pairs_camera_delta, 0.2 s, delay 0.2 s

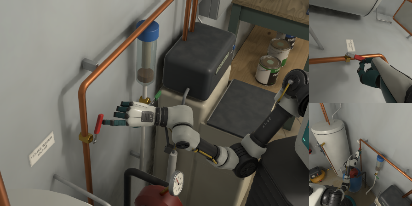R -135 45 1409, -87 -9 49, -49 -2 -87, 0, tips 33 78 94, 29 105 123, 6 41 64, -10 38 59, -22 37 55. Camera 2138, 5 -73 -68

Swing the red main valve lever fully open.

position x=-18 y=+9 z=-32 rotation rx=+0.6 ry=-2.9 rz=+0.2 thumb thumb_x=+0 thumb_y=+0 thumb_z=+0 index index_x=-3 index_y=+9 index_z=-4 middle middle_x=+0 middle_y=+0 middle_z=+0 ring ring_x=+0 ring_y=+0 ring_z=+0 little little_x=+1 little_y=+0 little_z=+0
